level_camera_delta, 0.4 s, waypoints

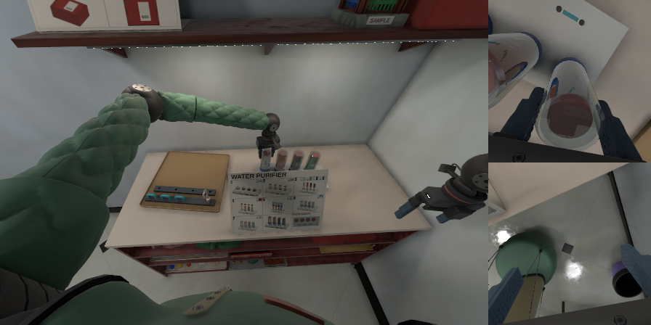R 535 501 234, 0 100 0, 99 0 -12, 110. L 117 666 663, 0 100 0, -98 0 -19, 57. Base. Head 7 47. Camera 816, 0 74 68, 100 0 0

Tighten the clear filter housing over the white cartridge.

R500500500500500500500 L499499500501500500512 B500500500
